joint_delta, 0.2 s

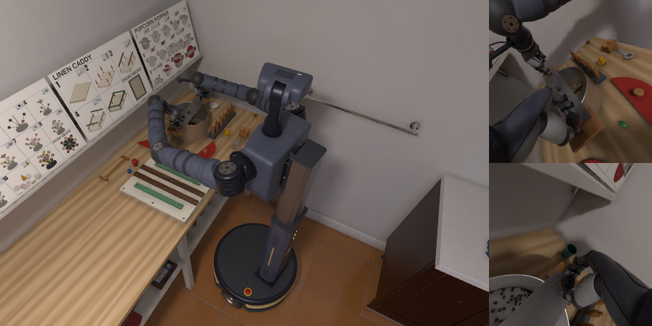R joints 69 25 -56 65 24 -97 80, 702 -284 1001, 0 0 -100, 57 -82 0, 21, tips 16 29 124, 24 65 125, 6 64 125, -10 43 56, -22 42 51. L joints 78 9 -73 52 98 -68 -48, 635 -37 1001, 0 0 -100, -9 100 0, 22, tips 14 -28 124, 24 -64 125, 6 -64 125, -10 -43 56, -22 -42 51. Torso joints 742. Base. Camera -334 761 2090, 36 -56 -75, -79 -60 7

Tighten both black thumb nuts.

R496508501511504511483502t500498500i500502500m500502500r500499500l501500500 L498510496521489514534502t500501500i500498500m500498500r500500500l501500500 B500500500
